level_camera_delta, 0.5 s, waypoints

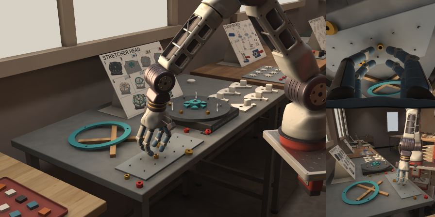R -45 542 1119, -11 98 13, -76 0 -65, 25, tips 18 -21 146, 18 20 147, -18 20 147, -18 -20 147. Base. Camera 584, -1 34 94, 100 2 0

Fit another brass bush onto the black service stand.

R500515500500500500497t500502500i500498500m500498500r500502500 B500500500
